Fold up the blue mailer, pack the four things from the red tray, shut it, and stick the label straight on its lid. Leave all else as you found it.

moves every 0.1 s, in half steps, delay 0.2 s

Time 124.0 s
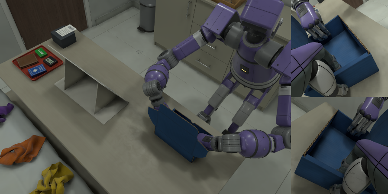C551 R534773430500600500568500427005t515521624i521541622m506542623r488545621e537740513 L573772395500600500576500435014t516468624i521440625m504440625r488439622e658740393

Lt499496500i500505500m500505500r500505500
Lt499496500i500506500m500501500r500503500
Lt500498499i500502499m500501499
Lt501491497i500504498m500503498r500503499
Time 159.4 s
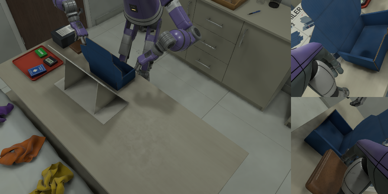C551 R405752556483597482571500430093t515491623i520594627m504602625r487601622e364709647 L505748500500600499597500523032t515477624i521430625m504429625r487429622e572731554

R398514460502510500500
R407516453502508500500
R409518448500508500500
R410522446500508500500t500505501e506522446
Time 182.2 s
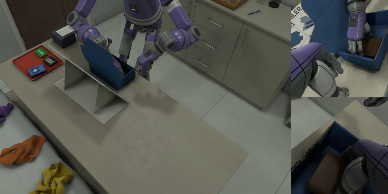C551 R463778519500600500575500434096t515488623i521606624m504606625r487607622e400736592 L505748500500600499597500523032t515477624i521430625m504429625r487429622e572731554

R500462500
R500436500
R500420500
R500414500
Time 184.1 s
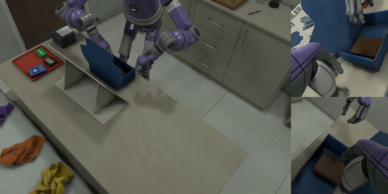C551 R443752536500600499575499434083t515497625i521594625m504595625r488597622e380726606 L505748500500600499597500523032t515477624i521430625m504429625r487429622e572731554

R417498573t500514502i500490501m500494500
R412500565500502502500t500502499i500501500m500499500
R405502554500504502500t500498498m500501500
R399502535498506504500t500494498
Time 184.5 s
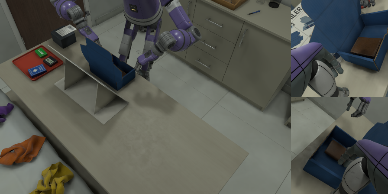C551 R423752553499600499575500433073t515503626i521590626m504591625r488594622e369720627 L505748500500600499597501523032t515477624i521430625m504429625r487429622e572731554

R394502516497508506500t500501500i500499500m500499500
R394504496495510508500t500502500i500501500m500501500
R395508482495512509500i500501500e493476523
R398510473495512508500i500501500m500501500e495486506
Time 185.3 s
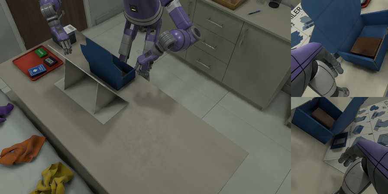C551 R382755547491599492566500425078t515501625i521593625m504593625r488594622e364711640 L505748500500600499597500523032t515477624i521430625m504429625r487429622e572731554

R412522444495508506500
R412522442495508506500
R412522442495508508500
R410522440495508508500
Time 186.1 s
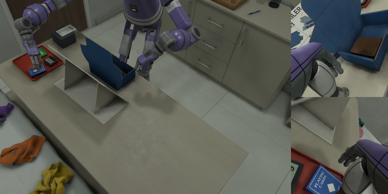C551 R346764525484598488558500419078t515501625i521593625m504593625r488594622e371716613 L505748500500600499597500523032t515477624i521430625m504429625r487429622e572731554

hold
hold
R489500489
R478500483
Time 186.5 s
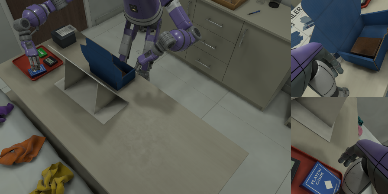C551 R345764525483598488557500418078t515501625i521593625m504593625r488594622e371716613 L505748500500600499597500523032t515477624i521430625m504429625r487429622e572731554

R483500488
hold
R498500500
hold
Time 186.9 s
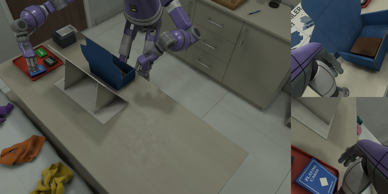C551 R342764522483598488557500418078t515501625i521593625m504593625r488594622e372714608 L505748500500600499597500523032t515477624i521430625m504429625r487429622e572731554

hold
hold
R498500504 L496500500 B500500502
R493500509500502500500 L490500499500502500500 B500500504
R488500517 L486500498 B500500507
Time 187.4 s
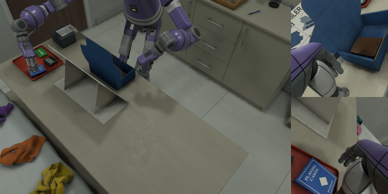C551 R342764522483598488558500418078t515501625i521593625m504593625r488594622e372714608 L505748500500600499597500523032t515477624i521430625m504429625r487429622e572731554

R483500522500504500500 L480500498500504500500 B500500510
R479500528500506500500 L474500497500506500500 B500500513
R476500532500506500500 L470500497500506500500 B500500515
R472500537500508500500 L466500498500508500500 B500500518
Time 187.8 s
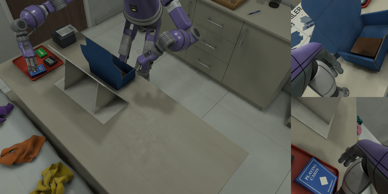C551 R342764523483598488558500418078t515501625i521593625m504593625r488594622e371715608 L505748500500600500597500523032t515477624i521430625m504429625r487429622e571732554

R471502541500508500500e484494538 L464500498500508500500 B500500519
R467500545500508500500 L460500498500508500500 B500500521
R466500549500508500500 L456500497500508500500 B500500522
R464502550500510500500 L456500495500510500500 B500500523
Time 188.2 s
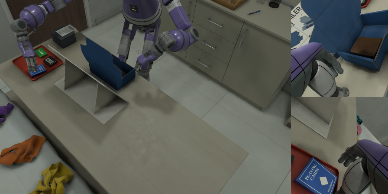C551 R342764523483598488557500418078t515501625i521593625m504593625r488594622e370714610 L504748500500600500597500523032t515477624i521430625m504429625r487429622e569732554

R464500548500510500500 L458500495500510500500 B500500523
R464498548500510500500 L456500497500510500500 B500500524
R467500547500508500500 L456500497500508500500 B500500523
R467500545500508500500 L458500497500508500500 B500500521
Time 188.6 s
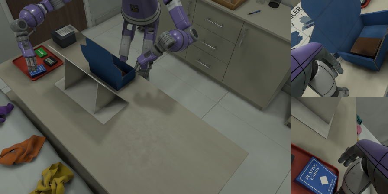C551 R342764523483598488557500418078t515501625i521593625m504593625r488594622e368713611 L505748500500600500597500522032t515477624i521430625m504429625r487429622e568732555

R469502543500508500500 L460500498500508500500 B500500520
R471500539500508500500 L464498498500508500500 B500500519
R474500537500506500500 L468500496500506500500 B500500517
R476500532500506498500 L472500497500506502500 B500500515
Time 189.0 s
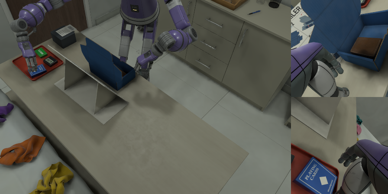C551 R342764523483598488557500418078t515501625i521593625m504593625r488594622e367712611 L505748500500600500597500522032t515477624i521430625m504429625r487429622e567732555

R481500524 L478500498 B500500512
R488500517500504500500 L484500498498504500500 B500500509
R490500513 L488500499 B500500506
R495500508 B500500504
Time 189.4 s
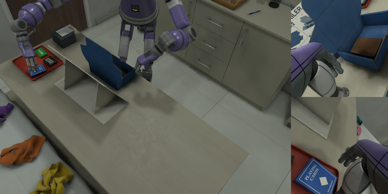C551 R342764523483598488558500418078t515501625i521593625m504593625r488594622e367710611 L505748500500600500597500523032t515477624i521430625m504429625r487429622e566732556

hold
L500500500
R500500500
hold
hold
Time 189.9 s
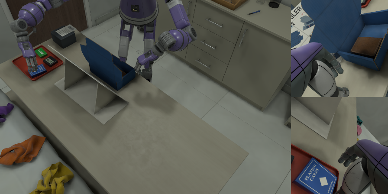C551 R342764523483598488558500418078t515501625i521593625m504593625r488594622e367710611 L505748500500600499597500523032t515477624i521430625m504429625r487429622e566732557

R496530498t500502500i500498500m500498500r500498500
R492558495t500505500i500497500
R494556495t500501500i500498500
R496536500
R495516506
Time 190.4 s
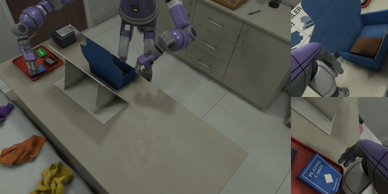C551 R341773522483598488558500418073t515503625i521591625m504592625r488592622e369714608 L505748500500600499597500523032t515477624i521430625m504429625r487429622e566732557

R493506511
R490502513
R490504513
R493506509
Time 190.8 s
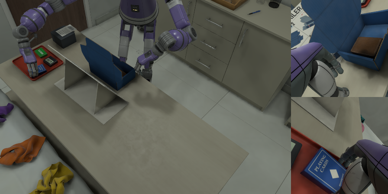C551 R339775524483598488558500418074t515502625i521591625m504592625r488592622e369715609 L505748500500600499597500523032t515477624i521430625m504429625r487429622e566732557

R497508506
R500512502
R500512500
hold
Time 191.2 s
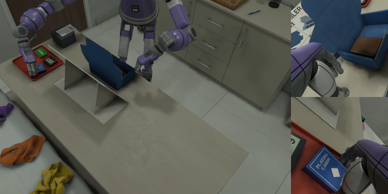C551 R339777525483598488558500418074t515502625i521591625m504592625r488592622e369716609 L505748500500600499597500523032t515477624i521430625m504429625r487429622e566732557

hold
R500502500
hold
hold
R498502500
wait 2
R500502500
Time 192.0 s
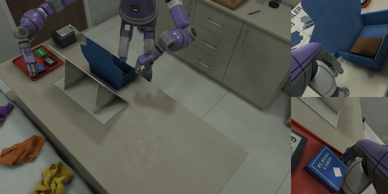C551 R339777525483598487558499418074t515502625i521591625m504592625r488592622e369716609 L505748500500600499597500523032t515477624i521430625m504429625r487429622e566732557

hold
Rt500504500i500494500m500495500r500495500
hold
Rt500504500m500495500r500495500
Rt500504500i500494500m500495500r500495500
Rt500504500i500494500m500495500r500495500
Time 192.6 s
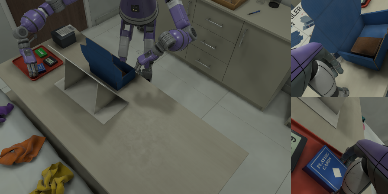C551 R339777525483598487558499418066t515506625i521588625m504586625r488586622e369716609 L505748500500600499597500523032t515477624i521430625m504429625r487429622e566732557

Rt500499500i500494500m500499500r500495500
Rt500503500i500497500
Rt500513500i500494501m500498500r500499500
Rt501521498i500490500m500495499r500498500
Rt501522498i500489500m500494499
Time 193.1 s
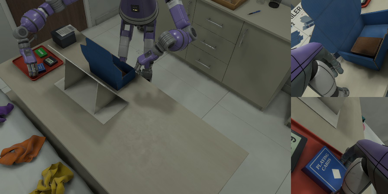C551 R339777525483598487558499418062t515508625i521586625m504585625r488583622e369716609 L505748500500600499597500523032t515477624i521430625m504429625r487429622e566732557

Ri500487499m500493499
Rt500520498
R500496500
R498482500
R498458500
R500432500
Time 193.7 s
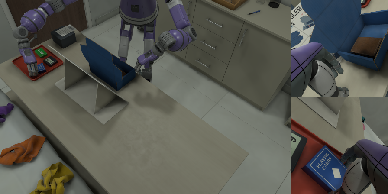C551 R339777525483598488558500418061t516509625i521585625m504584625r488583622e369715609 L505748500500600499597500523032t515477624i521430625m504429625r487429622e566732557

R502436500
R500468500
hold
R500502500
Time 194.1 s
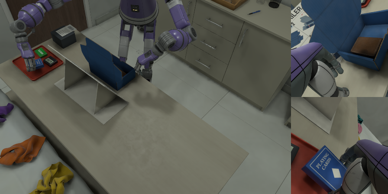C551 R339765525483598488558500418061t516509625i521585625m504584625r488583622e367711612 L505748500500600499597500523032t515477624i521430625m504429625r487429622e566732557

Rt499521497
R502500498 L502500500
R507500493 L506500497 B499498499
R513500487500498500500 L515500494500498500500 B498496497
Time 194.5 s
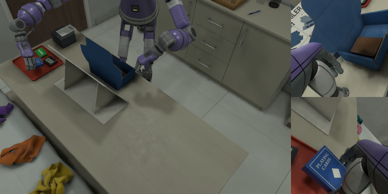C551 R339765525483598488558500418061t515509624i521585625m504584625r488583622e367711612 L505748500500600499597500523032t515477624i521430625m504429625r487429622e566732557

R516500482 L519500492 B496494495
R521498476500498500500 L523500491500498500500 B495493494
R529498471500496500500 L532500487500498500500 B494491493
R534500468 L536500486500496500500 B493489492
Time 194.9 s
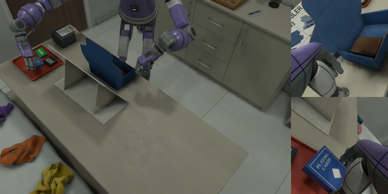C551 R339765525483598488558500418061t515509624i521585625m504584625r488583622e365712612 L505748500500600500597500523032t515477624i521430625m504429625r487429622e565732558

R534500464500496500500 L538500484500496500500 B493488491
R536500462 L540498484500496500500 B492488490
R541498458500496500500 L544500483500496500500 B492487489
R543498457500496500500e510502469 L546500483500496500500 B491487489
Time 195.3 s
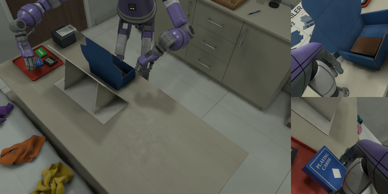C551 R339765525483598488558500419061t515509624i521585625m504584625r488583622e362714614 L505748500500600500597500523032t515477624i521430625m504429625r487429622e562730560

R539500460500496500500 L542500485500496500500 B492487490
R539500458500496500500 L544500483500496500500 B492487490
R539500460500496500500 L542500483500496498500 B492487490
R534498464500496500500 L538500484500496498500 B492488491
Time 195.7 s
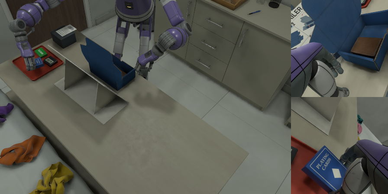C551 R339765525483598488558500418061t515509624i521585625m504584625r488583622e359715616 L505748500499600500597501523032t515477624i521430625m504429625r487429622e558728563

R532498469500496500500 L534500488498496500500 B493490492
R527500473 L529500489 B495492493
R523500476500498500500 L525502489500498500500 B496493494
R516500482 L517500490 B497494496
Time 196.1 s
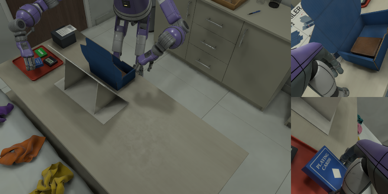C551 R339765525483598488558500418061t515509624i521585625m504584625r488583622e357716617 L505748500500600499597500523032t515477624i521430625m504429625r487429622e555727566

R511498489 L511500495 B498496497
hold
hold
R502500500500498500500
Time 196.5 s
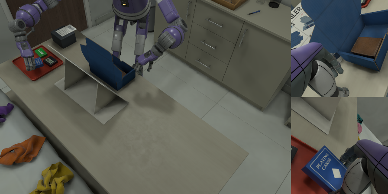C551 R338765525483598488557500418061t515509624i521585625m504584625r488583622e356716617 L504748500500600499597500522032t515477624i521430625m504429625r487429622e553726566

L500500500
hold
hold
hold
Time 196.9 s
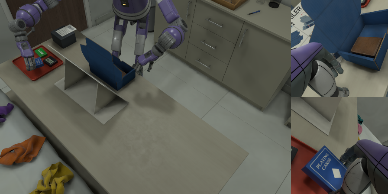C551 R339765525483598488558500419061t515509624i521585625m504584625r488583622e356716617 L505748500500600499597500522032t515477624i521430625m504429625r487429622e553726566

R515460494
R531424489
R555432510500498500500
R578466537500494500500
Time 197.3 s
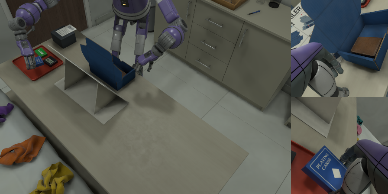C551 R342757524483598488558500419061t515509624i521585625m504584625r488583622e355714617 L505748500500600499597500522032t515477624i521430625m504429625r487429622e553726566

R587490552500494498500
R592498559500494498500
R592502559500494498500
R592502559500492498500
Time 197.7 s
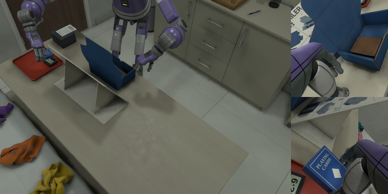C551 R359753533483598487561500421061t515509624i521585625m504584625r488583622e350713630 L505748500500600499597500522032t515477624i521430625m504429625r487429622e553726566

R592500557500492498500
R592500557502492498500e490480535
R593502553502494498500
R595500547500492498500
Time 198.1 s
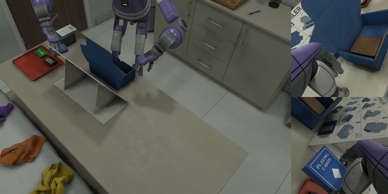C551 R378753545484598486565500424061t515509624i521585625m504584625r488583622e348710639 L505748500500600499597500522032t515477624i521430625m504429625r487429622e553726566

R600502541500492498500
R599500533502492498500
R602500524502490498500
R601500511500490500500
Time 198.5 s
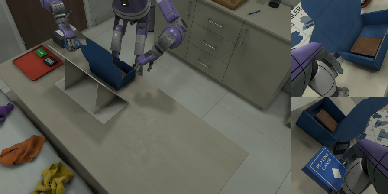C551 R402753555485598486570500428061t515509624i521585625m504584625r488583622e349712639 L505748500500600499597500522032t515477624i521430625m504429625r487429622e553726566

R605502496500492500500
R599500477500494498500
R597500459
R589500446500496500500
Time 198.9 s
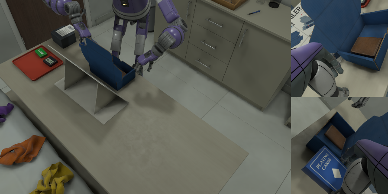C551 R421753554486598485573500432061t515509624i521585625m504584625r488583622e356724625 L505748500500600499597500522032t515477624i521430625m504429625r487429622e553726566

R584500437
R580500433
R580502431
R578502430500498500500
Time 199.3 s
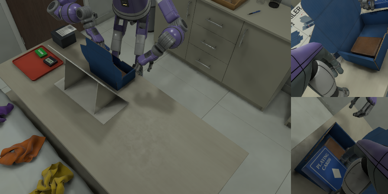C551 R442754539486598485574500433061t515509624i521585625m504584625r488583622e372731605 L505748500500600499597500522032t515477624i521430625m504429625r487429622e553726566

R578502428
R576504428498498498500
R570518435e566494453
R559538440498498500500
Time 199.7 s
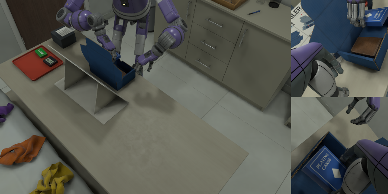C551 R459755524487598485575501434061t515509624i521585625m504584625r488583622e389731591 L505748500500600499597500522032t515477624i521430625m504429625r487429622e553726566

R535568460
R514588481
R500572496
R498544500
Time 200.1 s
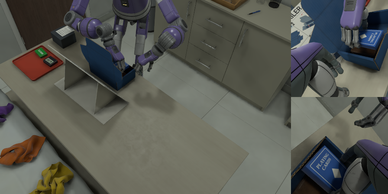C551 R465767517486598485576501435061t515509624i521585625m504584625r488583622e398733587 L505748500500600499597500522032t515477624i521430625m504429625r487429622e553726566

R498520500
R498512500
hold
hold
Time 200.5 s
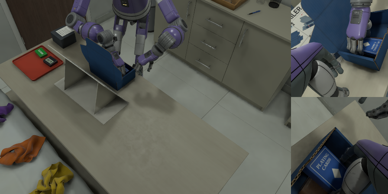C551 R465773517486598485576500435061t515509624i521585625m504584625r488583622e399736589 L505748500500600499597500522032t515477624i521430625m504429625r487429622e553726566

R498496500
R496488500
R491488491
R484492482
R478498479
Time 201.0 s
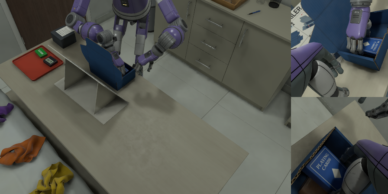C551 R464772517486598485576500435061t515509624i521585625m504584625r488583622e398735589 L505748500500600499597500522032t515477624i521430625m504429625r487429622e553726566

R478502481
R485510488
R494512495
R500510502t501521498r500497499
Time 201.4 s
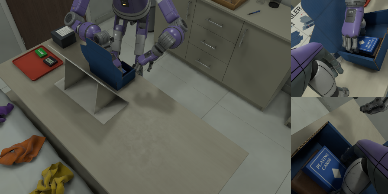C551 R460772513486598485576500435061t515509624i521585625m504584625r488583622e397734588 L505748500500600499597500522032t515477624i521430625m504429625r487429622e553726566

hold
hold
R500502500
Rt500516499i500491500m500495500 L502500502
